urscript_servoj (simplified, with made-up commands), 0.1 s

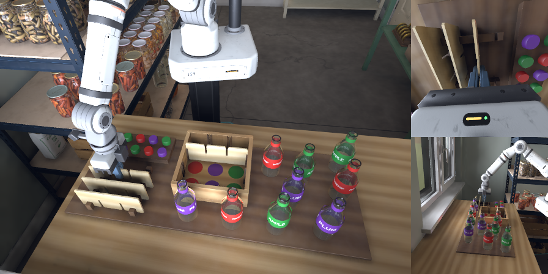R joints 26 49 92 0 39 -104, 588 -258 63, 0 0 -100, -98 22 0, 3. Torso joints 536. Camera 1067 11 702, -69 -1 -73, 4 100 -5
servoj([0.4562, 0.8504, 1.6140, 0.0069, 0.6741, -1.8135])
rq_move(248)
set_torso([0.536])

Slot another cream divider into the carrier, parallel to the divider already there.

servoj([0.4562, 0.8305, 1.6168, 0.0066, 0.6907, -1.8130])
rq_move(255)
